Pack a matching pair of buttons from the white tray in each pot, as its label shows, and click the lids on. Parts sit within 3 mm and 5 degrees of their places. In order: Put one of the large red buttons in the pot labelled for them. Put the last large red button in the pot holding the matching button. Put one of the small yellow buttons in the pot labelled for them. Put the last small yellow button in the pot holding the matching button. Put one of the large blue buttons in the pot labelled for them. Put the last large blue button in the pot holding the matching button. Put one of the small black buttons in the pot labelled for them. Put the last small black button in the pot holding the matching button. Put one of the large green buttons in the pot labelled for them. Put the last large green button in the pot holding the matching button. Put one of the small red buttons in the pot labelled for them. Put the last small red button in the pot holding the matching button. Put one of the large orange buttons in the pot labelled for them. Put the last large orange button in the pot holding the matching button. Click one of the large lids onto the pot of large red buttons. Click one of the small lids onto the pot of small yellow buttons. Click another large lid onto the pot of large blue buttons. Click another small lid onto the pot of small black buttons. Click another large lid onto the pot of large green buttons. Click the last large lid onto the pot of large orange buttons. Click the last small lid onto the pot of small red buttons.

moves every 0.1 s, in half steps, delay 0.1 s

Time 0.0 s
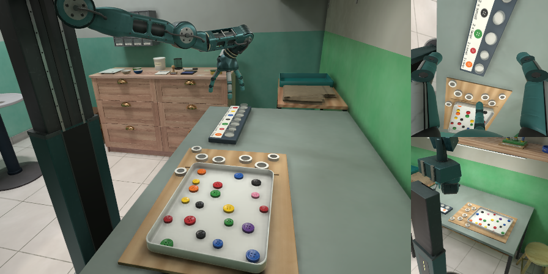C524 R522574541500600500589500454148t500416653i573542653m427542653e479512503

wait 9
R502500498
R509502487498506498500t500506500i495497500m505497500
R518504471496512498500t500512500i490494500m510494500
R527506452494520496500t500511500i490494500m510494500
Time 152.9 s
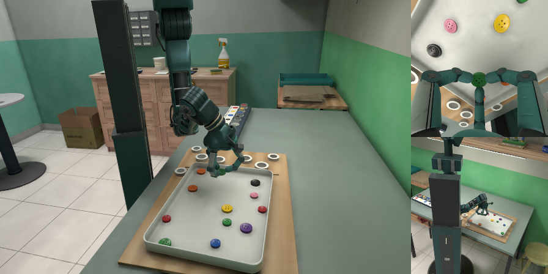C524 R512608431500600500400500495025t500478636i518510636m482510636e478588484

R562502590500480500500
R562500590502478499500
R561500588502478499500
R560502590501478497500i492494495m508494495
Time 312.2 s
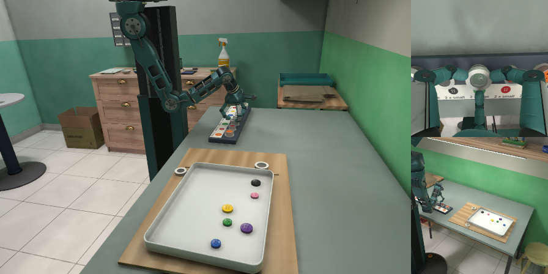C524 R532615556500600500426500433043t500469637i525514636m475515636e458584542

hold
R500506500t500508497i487491492m514492492
R500512500t500510496i485491490m515491490
R500518500i485490490
R500522500
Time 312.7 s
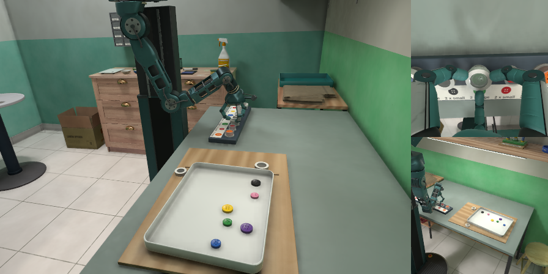C524 R532615556500600500426500433043t500469637i525514636m475515636e458584542

R500520500i485490491
Rt500511495i485491492m515491492
hold
hold
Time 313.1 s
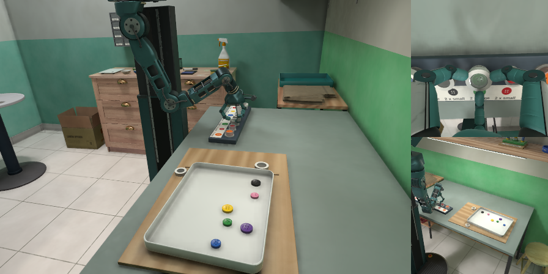C524 R532616556501600500426501433043t500469637i525515635m475515635e458584542

R500512500t500510495i486492493m514492493
R500506500t500509496i487492494m513492494
R500500500
R500494500t500508496i488493494m512493494
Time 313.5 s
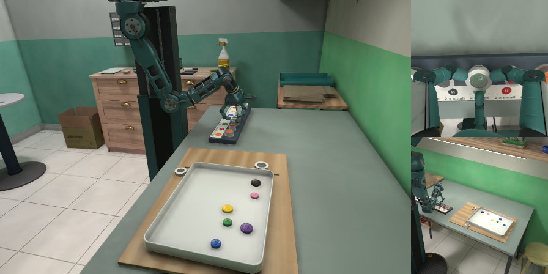C524 R532616556500600500426500433043t500469637i525514636m475515635e458584542

Rm512493494
Rt500508496
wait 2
R500498500t500504498i494497497m506497497
R500500500t500500499i499500500m501500500
Rt500499501i501500500m499500500
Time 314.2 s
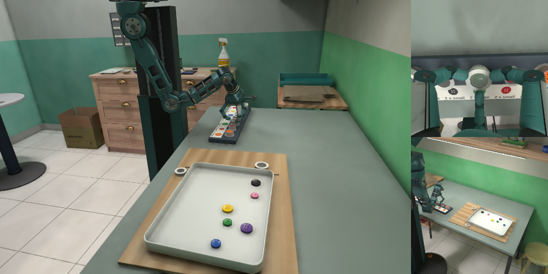C524 R532615556500600500426500433043t500469637i525514636m475515636e458584542

Rt500498503i502501500m498501500
hold
hold
R499492498t500499501i502501500m499501500
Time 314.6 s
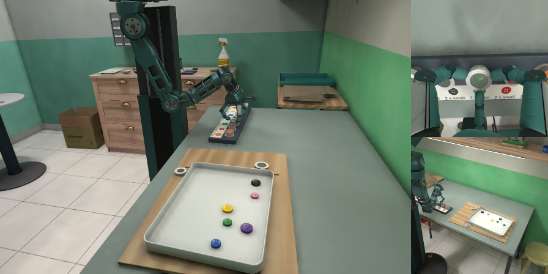C524 R532615557500600500426500433046t500467640i526515636m473515636e458584542

R499480493500502500500t500499501i503502503m497502503
R503470473500508500500t500498502i503502504m497502504
R508468451500516500500t500500498
R512478426500524500500t500500498
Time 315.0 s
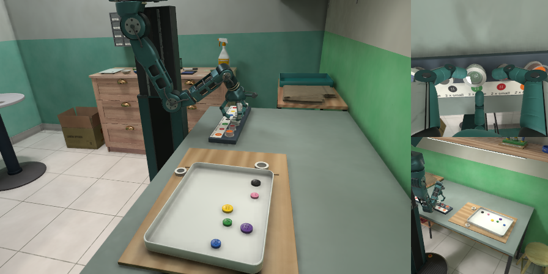C524 R532611553500600500423500436052t500466641i530517639m470517639e459583541

R514490406500530500500
R515498398500532500500
R516500396500532500500t500499501
R516500396498532501500
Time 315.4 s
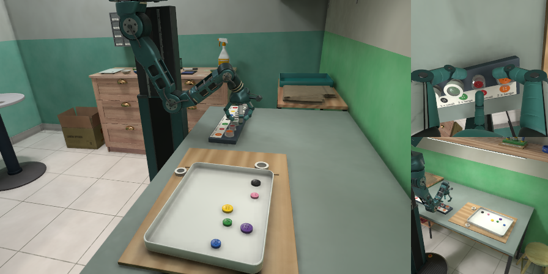C524 R536609530500600501410500457053t500466639i530517640m470517640e463582534

R516500396498532501500t500499501
R515500398500532500500
R516500399499532498500
R515500398497532500500
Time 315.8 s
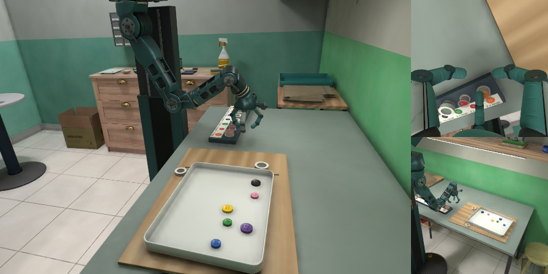C524 R539609510500600501403500477053t500465640i530517640m470517640e466580528

R516500396497532500500
R517498398499532498500
R517498398499532498500
R515500398500532500500
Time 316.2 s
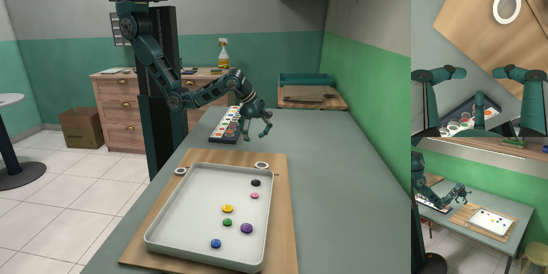C524 R542609487500600500400500502053t500465640i530517640m470517640e470575519

R515502398500532500500
R514506406497532500500
R513514417497532500500
R510524438499528498500
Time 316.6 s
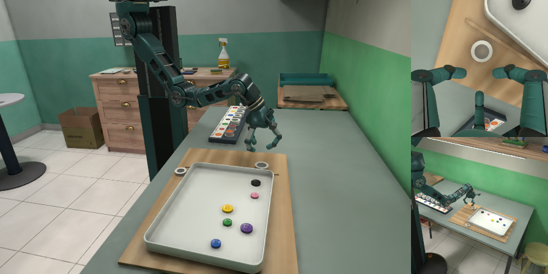C524 R545610466499600501403499526053t500465640i530517640m470517640e476568508

R506532458499522498500
R503530479497514500500
R502520493497508500500
R501510502
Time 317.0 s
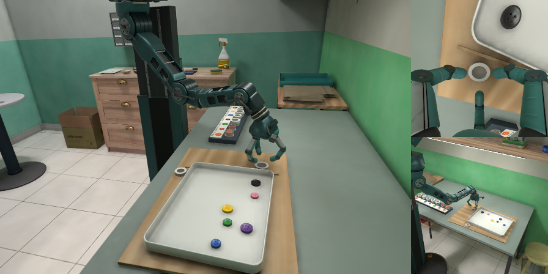C524 R547616458499600500408499540053t500465640i530517640m470517640e478563504

R500504503
hold
hold
hold
hold
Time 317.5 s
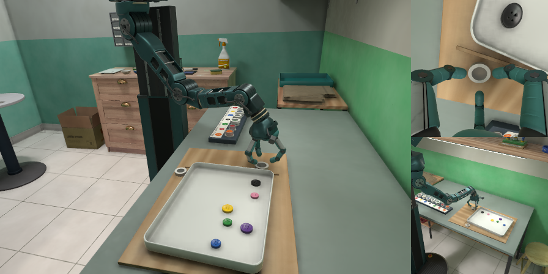C524 R547617458500600500408500540053t500465640i530517640m470517640e478564504

hold
R500506500500502500500
R500514500500504500500
R498522501500506500500
R498528501500508500500
R500524500
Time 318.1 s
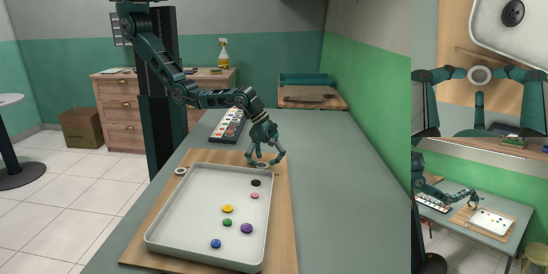C524 R547619458500600500410500543053t500465640i530517640m470517640e478564505

R500514500
R500506500
R500502500
hold
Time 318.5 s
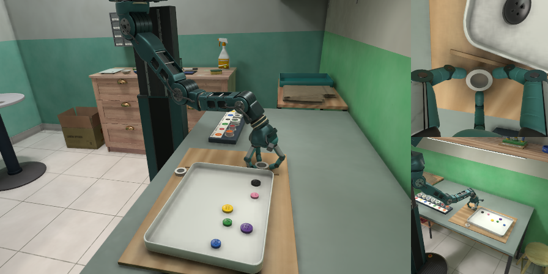C524 R547623458499600500411500545053t500465640i530517640m470517640e478564505

hold
Rt500505496i496498496m504498496
hold
Ri496498497m504498497
Ri497498499m503498499
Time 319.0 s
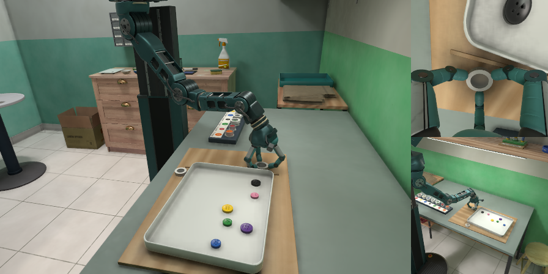C524 R547623458499600500411500545046t500469637i527516637m473516637e478564505

Rt500498502i499500500m505497500
Ri497498498m503498498
Rt500501501i495497497m504497497
hold
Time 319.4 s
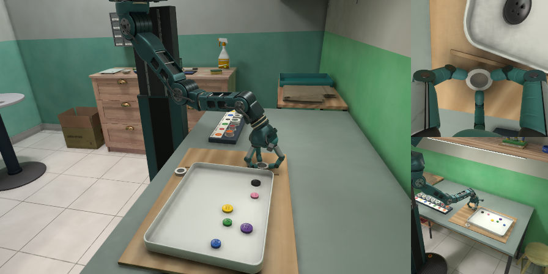C524 R547623458500600500411500545044t500467638i526515636m475514637e478564505

R500500500t500504497i495497498m504498498
Rt500504497
Rt500505497i494496498m505497498
Ri493496497
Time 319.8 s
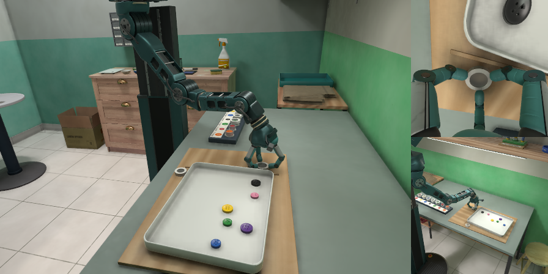C524 R547623458500600500411500545043t500468637i525515636m476514636e478564505

Rt500505498i492495497m506496498
R500498500t500506497i491495496m507496497
R500496500t500507497m508495496
R500492500i491494495
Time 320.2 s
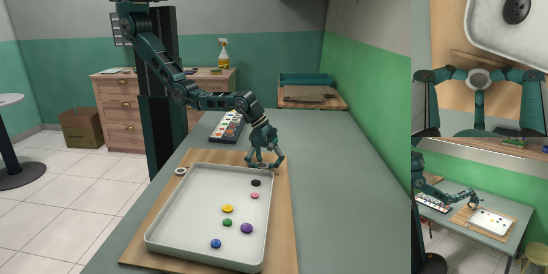C524 R547623458499600500411500545043t500468637i525515637m476514636e478564505

R500484500
R498468501500498500500
R498448501500494500500
R491442521500488500500
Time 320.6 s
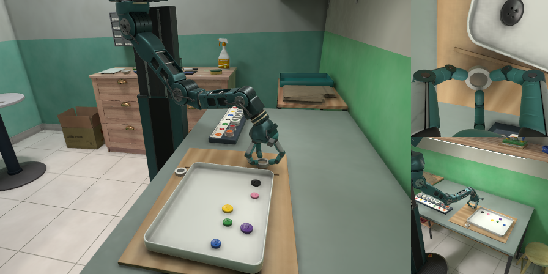C524 R547616458500600500410500543043t500468637i525515637m476514636e478564505

R480448554502484499500
R470468581500482500500
R465486594501482502500
R463498598501482502500
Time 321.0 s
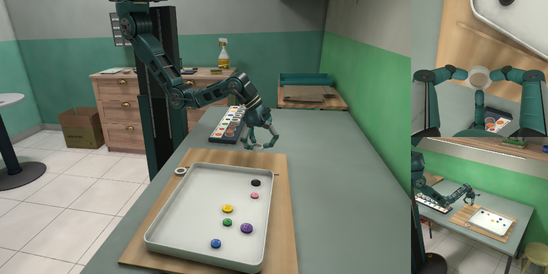C524 R541608473500600499405501531043t500468637i525515637m476514636e472572513

R465502597501482502500
R465502597501480502500
R465502597501480502500
R465502597501482502500
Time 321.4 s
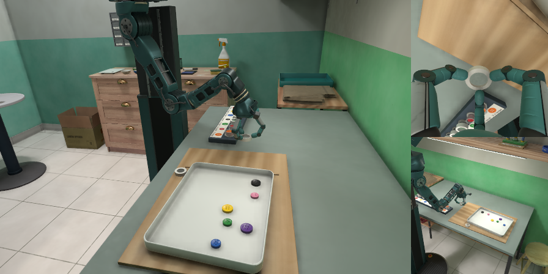C524 R533608494500600499401500517043t500468637i525515637m476514636e463580524

R465500597501482502500
R466500593501482502500
R468502586501482502500
R473504573503482500500
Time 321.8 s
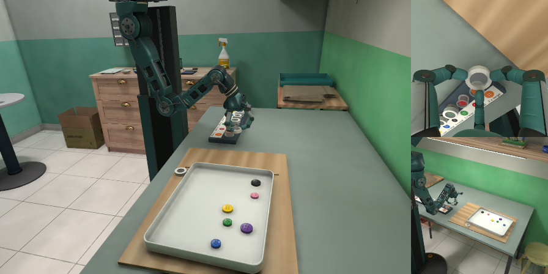C524 R527608512500600499400500505043t500468637i525515637m476514636e457584531

R479508558503484500500
R484510540501490502500
R491510523500494500500
R496508511
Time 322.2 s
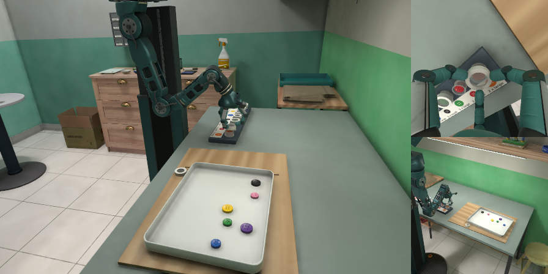C524 R523610524500600500400500495043t500468637i525515637m476514636e451586535

hold
hold
Ri490494494m507495496
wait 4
R498506501
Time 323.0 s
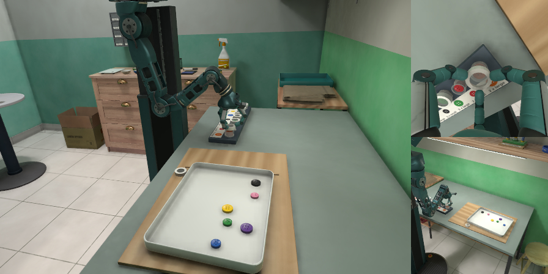C524 R522610524500600500400500495043t500468637i525515637m476514636e449586536

R497512500
R497518500
R497522500
R498518501
